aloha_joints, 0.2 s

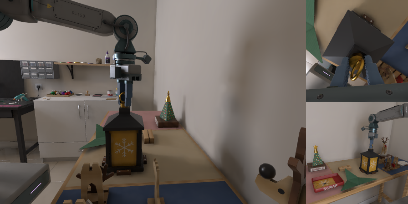R joints -48 12 -34 90 7 80 -31, 486 154 220, -1 -1 -100, 71 -70 0, 27. Torso joints 404. Camera 579 -365 327, 0 98 -20, 100 0 3
[-0.838, 0.210, -0.586, 1.579, 0.115, 1.402, -0.548, 0.24, 0.404]

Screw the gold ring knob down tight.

[-0.875, 0.212, -0.629, 1.583, 0.122, 1.396, -0.101, 0.00, 0.404]
